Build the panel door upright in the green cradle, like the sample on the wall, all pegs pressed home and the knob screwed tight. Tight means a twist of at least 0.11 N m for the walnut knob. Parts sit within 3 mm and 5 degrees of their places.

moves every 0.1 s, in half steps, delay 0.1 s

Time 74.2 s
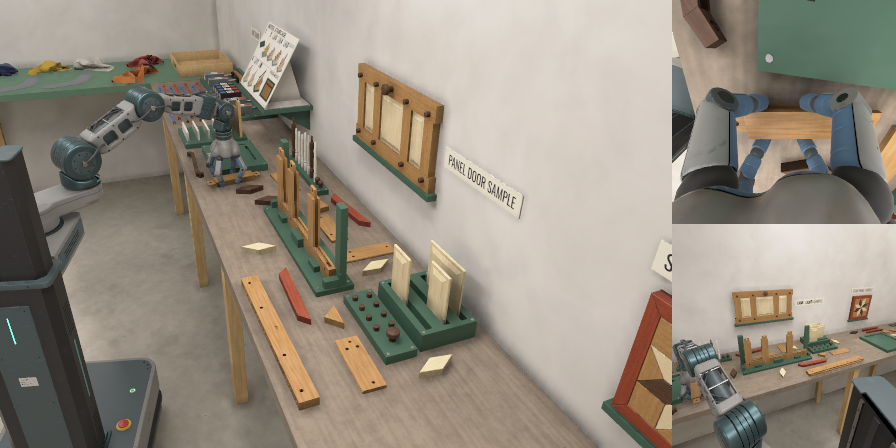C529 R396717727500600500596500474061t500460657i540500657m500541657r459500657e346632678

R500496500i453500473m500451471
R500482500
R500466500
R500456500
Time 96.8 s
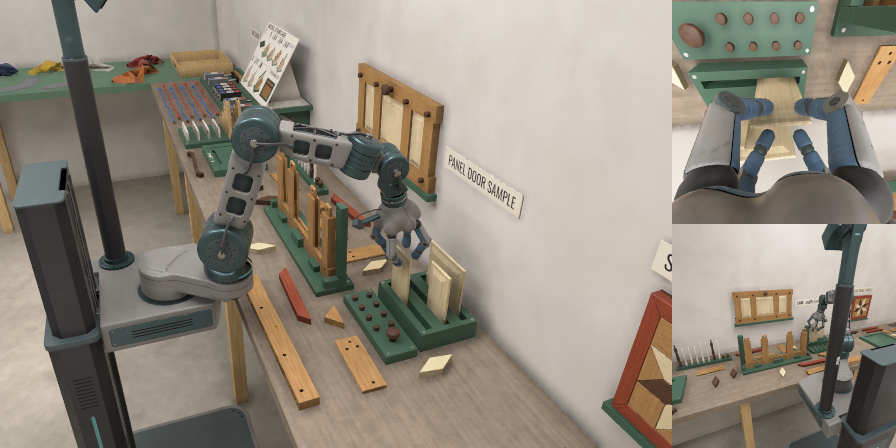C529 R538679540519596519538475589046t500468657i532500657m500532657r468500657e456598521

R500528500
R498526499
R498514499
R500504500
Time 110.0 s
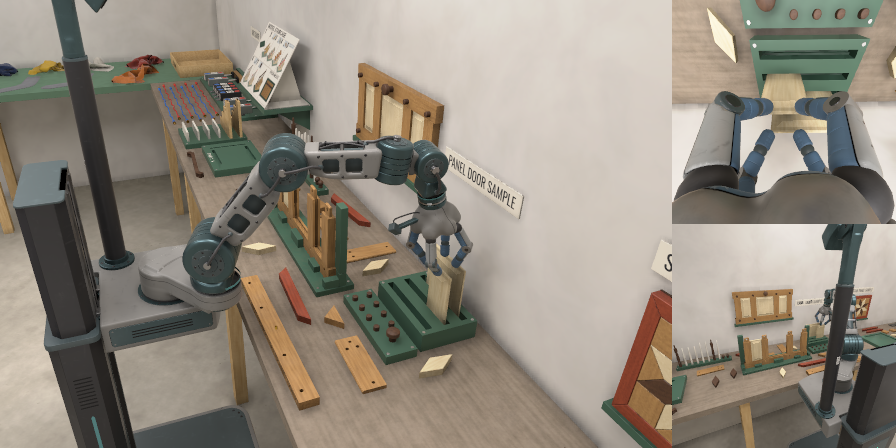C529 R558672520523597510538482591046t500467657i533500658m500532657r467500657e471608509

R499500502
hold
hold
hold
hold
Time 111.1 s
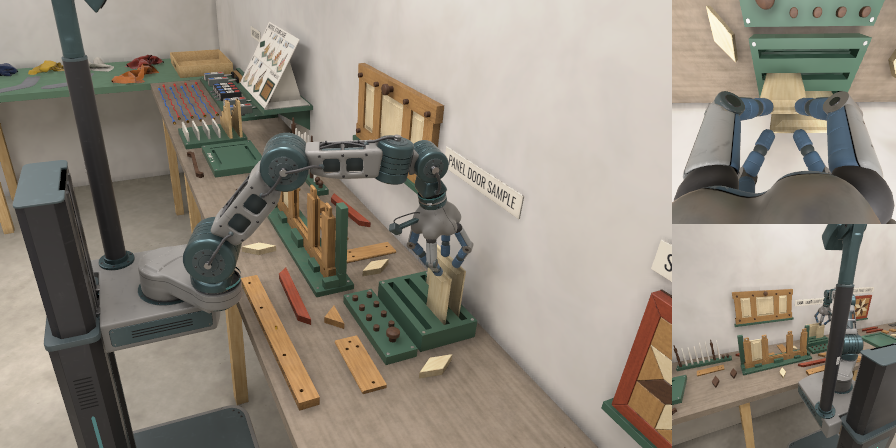C529 R558672521523597509538482591046t500467657i533500658m500532657r467500657e471608510

R502534501500498500500
R501530498
R500528500
R499530502
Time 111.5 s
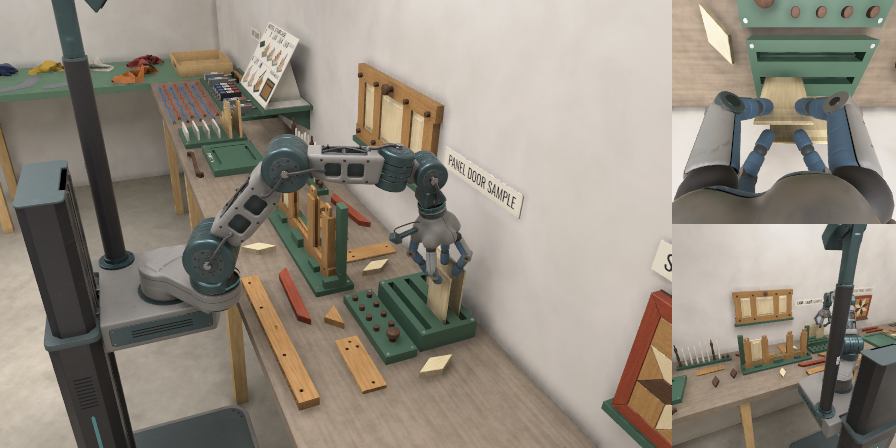C529 R558678521523597509537482591046t500467657i533500658m500532657r467500657e472609510

R499530502
R500526500
R501514498
hold
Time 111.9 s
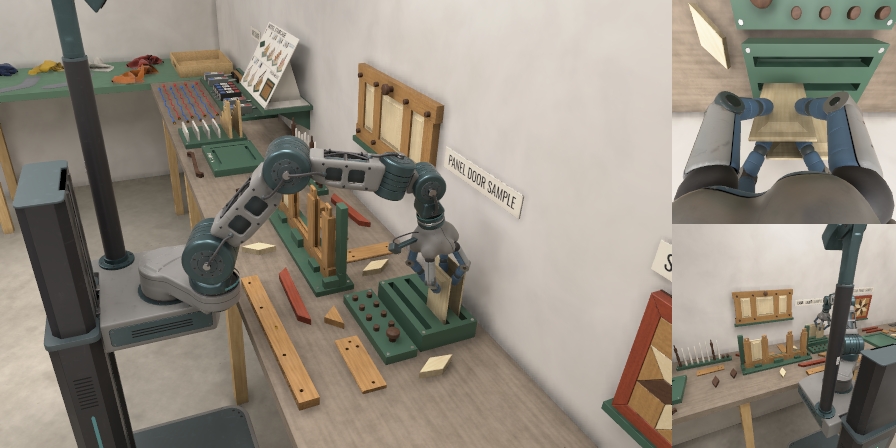C529 R558685521523597509537483591046t500467657i533500658m500532657r467500657e472610510

hold
Rt500505500i494500500m500496501r504500500
hold
Rt500505500m500496500r504500500
Rt500505500i494500500m500495500r504500500
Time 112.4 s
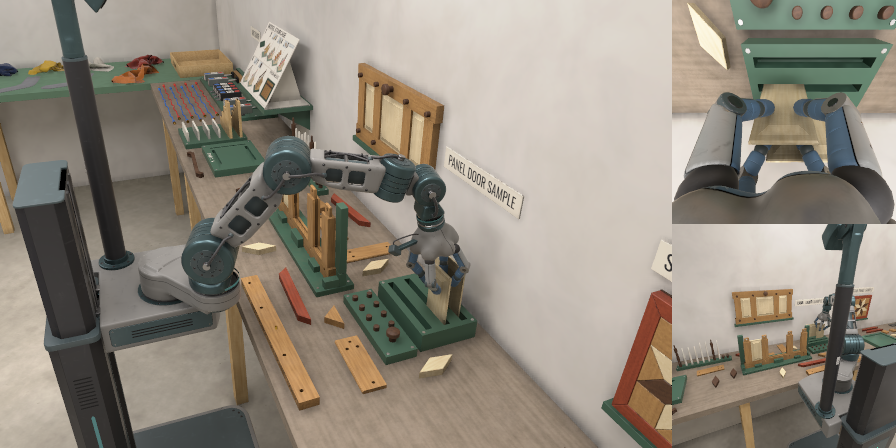C529 R558685521523597509537482591040t500471657i529500658m500530658r470500657e472610510

Rt500505500i494500500m500494500r504500500
Rt500505500r504500500
Rt500505500i494500500m500495500r504500500
Rt500502500i499500499m500500499r505500500
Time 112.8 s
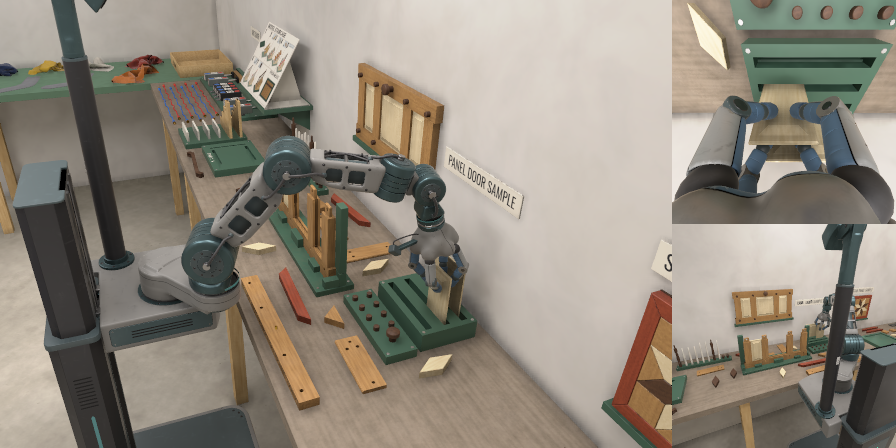C529 R558685521523597509537482591029t500477658i523500658m500525658r474500657e472610510

Rt500506497i489500495m500489495r510500496
Rt500518490i471500483m500470483r528500484
Rt500529481i457500468m500455468r542500469
Rt500530479i455500463m500453463r544500464
R500496500t500529480i456500464r543500465
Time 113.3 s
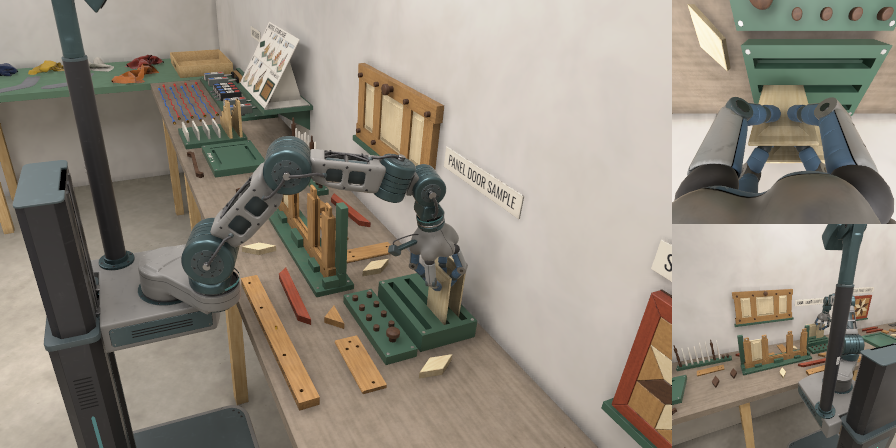C529 R558686521523597509537483591022t500481656i519500656m500521657r478500656e472610510

R502482501t500529481m500455464r543500466
R504464501
R503454503
R503450505e493498496
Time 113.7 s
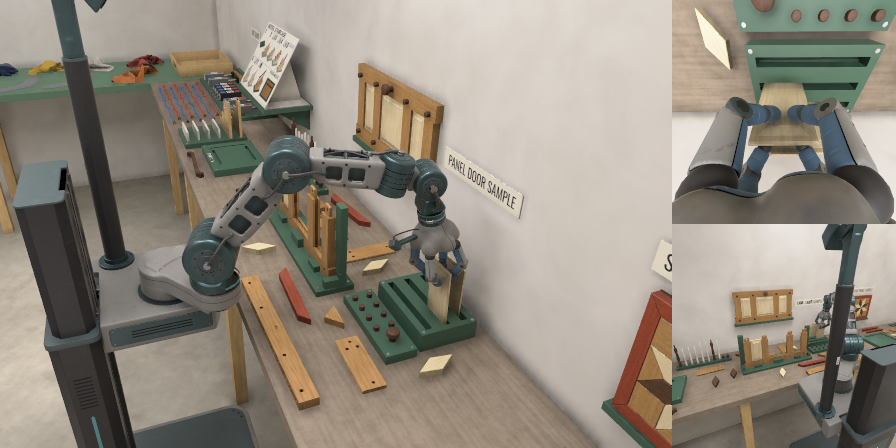C529 R558681520522597509538483591021t500481655i519500656m500521657r479500656e472610510

R499446504499496498500
R494440507494492498500
R485422517490484499500
R474406528483472502500
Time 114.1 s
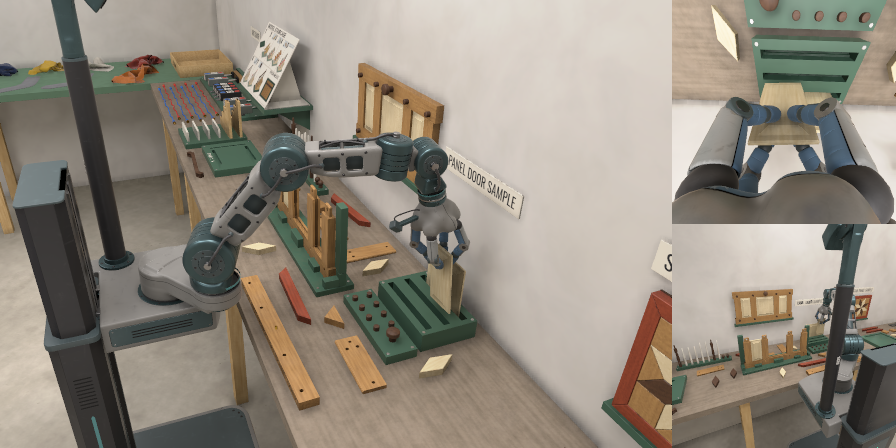C529 R557669522522597507534486593020t500481655i519500656m500520656r479500656e471609511

R458398538482460503500
R448400552484454504500e474468565
R438408560489462503500e458460584
R427416569495478503500e445462587
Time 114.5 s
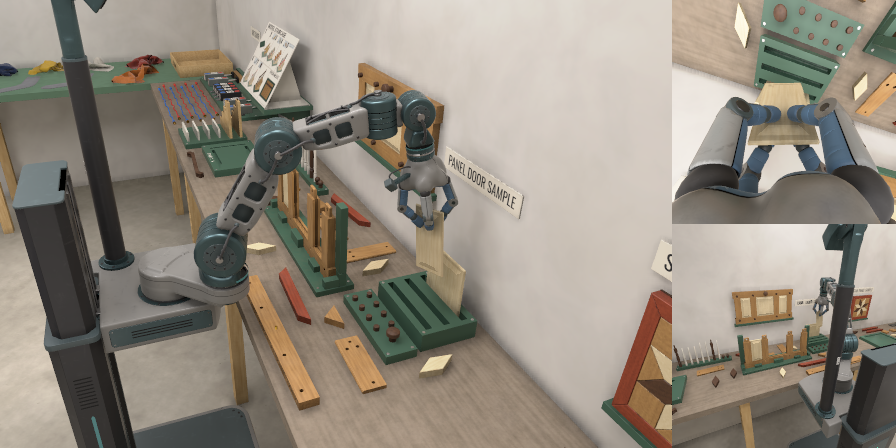C529 R548648530520598502506497600020t500481655i519500656m500520656r479500656e467603520

R421424568500494500500e436468576
R417430566502506499500e431474564
R413436569503512497500
R410440571505516497500
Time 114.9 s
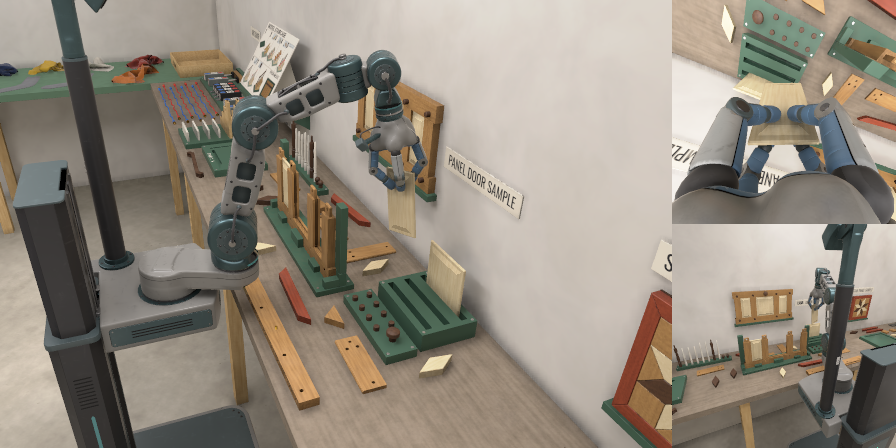C529 R531632545521598503503496600020t500481655i519500656m500520656r479500656e453596534

R405446567507518496500
R403454567507520498500
R397466567506520500500
R394480568507520504500
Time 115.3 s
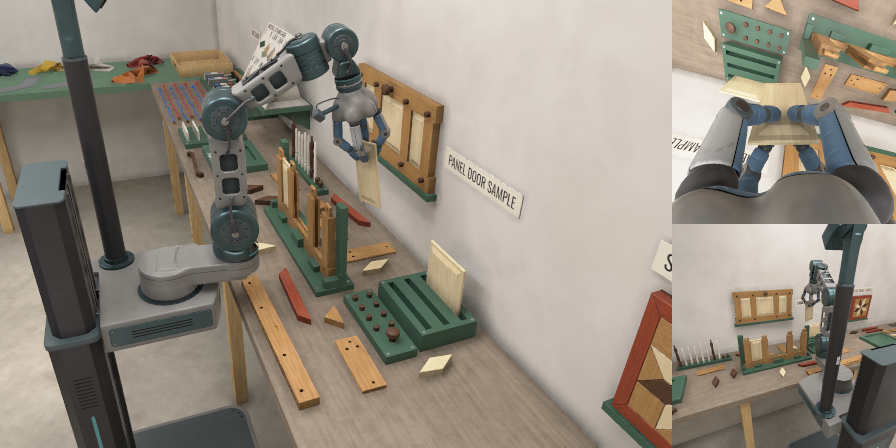C529 R511621560525597505516491598020t500481655i519500656m500520656r479500656e436594542

R393498564508520510500
R398512561506522514500
R419524561505520514500
R445532556505518514500
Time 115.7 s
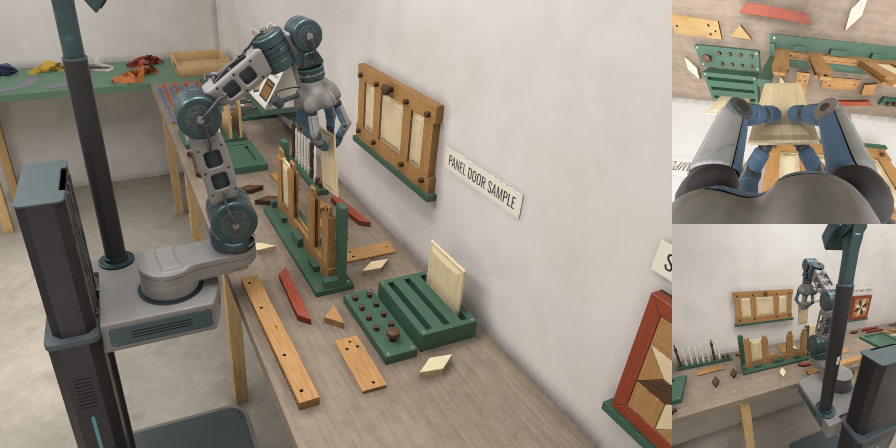C529 R489621574520598506532488594020t500481655i519500656m500520656r479500656e420596547

R487528540504512509500
R519520522501504504500
R520510510
hold
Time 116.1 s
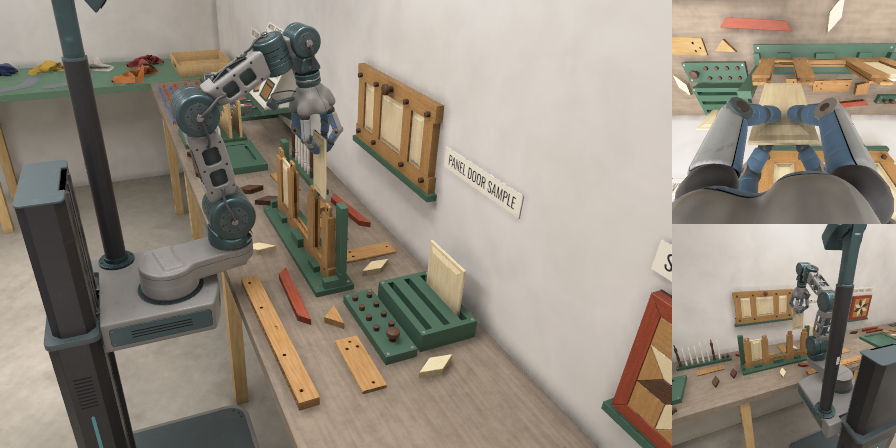C529 R487627581515599506539489591020t500481655i519500656m500520656r479500656e418596550

R500498500t500527482m501456464
hold
hold
R500500500
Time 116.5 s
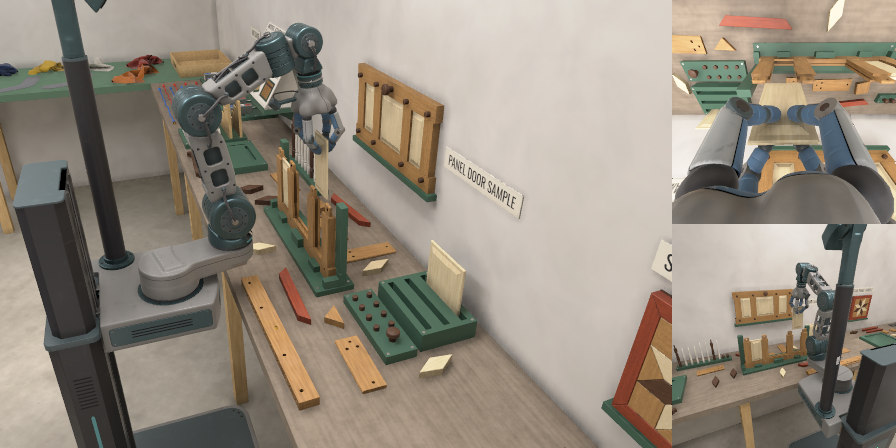C529 R487627581515599506539488592020t500481655i519500656m500520656r479500656e419596550

hold
hold
R501500498
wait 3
R498508499502500501500
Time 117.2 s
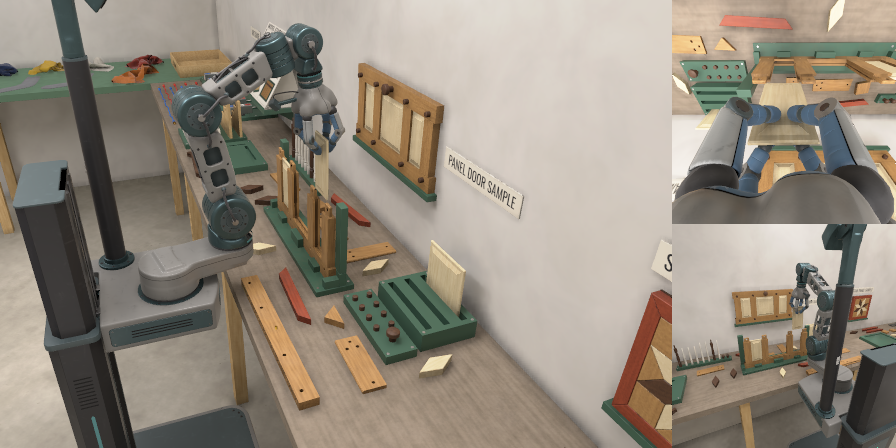C529 R487627581515599506539488592020t500481655i519500656m500520656r479500656e419596550

R496518499
R496524499502500501500
R498526499
R500524500
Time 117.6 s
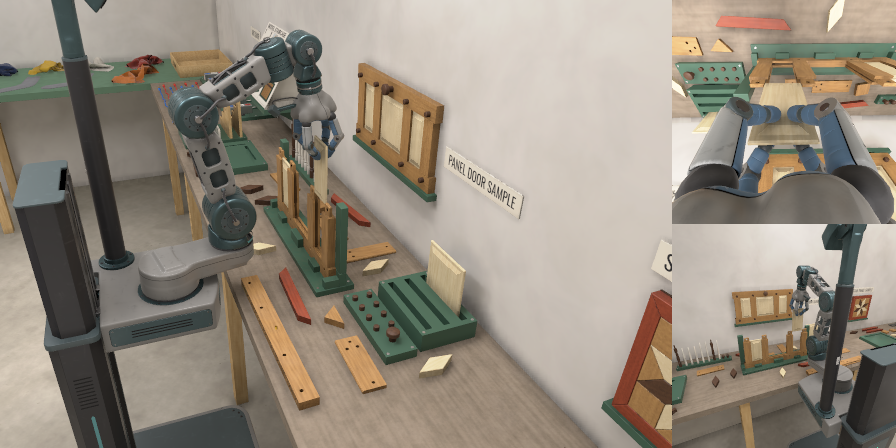C529 R486631581515599507539487591020t500481655i519500656m500520656r479500656e417596549

R500520500
R500518500
R500516500
R500514500
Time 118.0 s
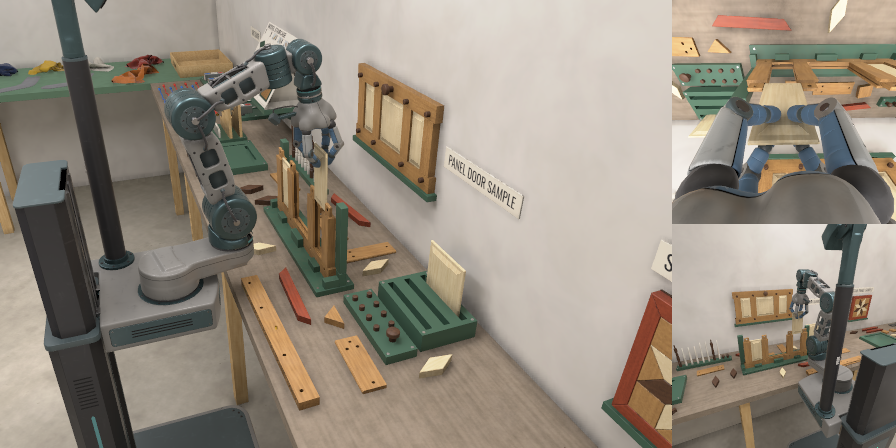C529 R487636581515599507539487591020t500481655i519500656m500520656r479500656e416597548

R500512500
hold
hold
hold
